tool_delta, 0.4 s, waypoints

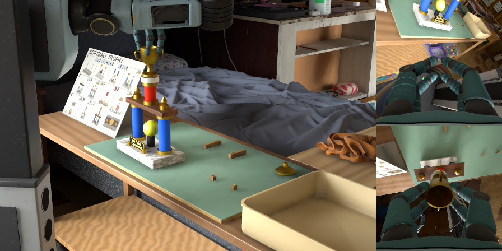R -118 304 1648, -1 100 -1, 48 0 -88, 36, tips 19 -25 131, 19 27 131, -19 28 131, -19 -25 131. L -485 526 1602, 86 50 -13, 15 -49 -86, 5, tips 19 11 131, 19 -10 131, -19 -12 131, -19 11 131. Base. Camera 654, 0 31 95, 100 0 0

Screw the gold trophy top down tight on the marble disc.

R500500499500500605485t499515496i500478493m500477493r500521493 L500500500500500500501t500500500i500500500m500500500r500500500 B500500500
